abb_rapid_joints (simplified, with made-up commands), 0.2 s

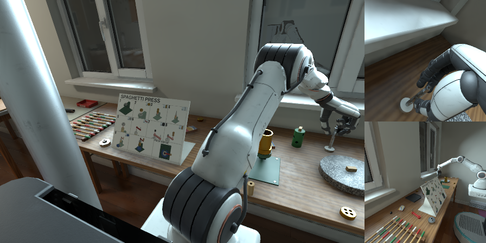R joints 17 50 64 -62 53 68, 800 -347 908, 7 -9 -99, 34 -93 11, 24, tips 21 44 176, 34 89 178, 9 89 177, -14 57 94, -30 56 85. Torso joints 503. Base. Camera -169 -95 1397, 78 42 -46, 44 -90 -7
MoveAbsJ [17.4,50.3,64.4,-62.1,52.9,68.0], v10, fine, tool0;
g_MoveTo 23.7;
Set_thumb [21.4,44.0,176.2];
Set_index [33.9,88.7,178.1];
Set_middle [9.0,89.4,177.5];
Set_ring [-14.1,57.1,93.7];
Set_little [-30.4,55.5,84.6];
Set_torso [503.1];
Set_base [0.0,0.0,0.0];

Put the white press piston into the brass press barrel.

g_MoveTo 17.0;
Set_thumb [21.4,48.0,176.2];
Set_index [33.9,83.7,178.1];
Set_middle [9.0,85.3,177.5];
Set_ring [-14.3,57.1,94.1];
Set_little [-30.0,55.6,85.0];
Set_base [0.0,0.1,0.0];
